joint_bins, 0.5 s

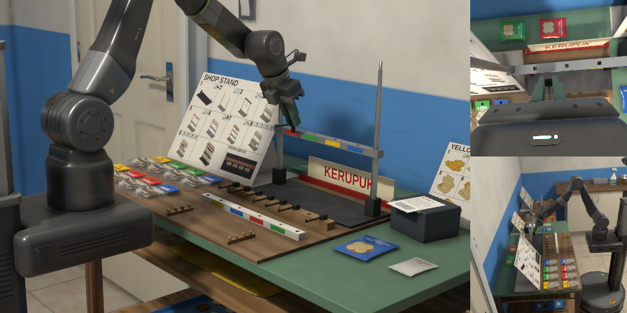R joints -5 39 86 -5 29 8, 668 -17 220, 45 0 -89, 1 -100 0, 14. Torso joints 532. Base. Camera -607 -1383 617, 60 76 -26, 78 -62 1

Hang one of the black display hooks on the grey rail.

118 138 106 121 141 142 1 128 128 128 128
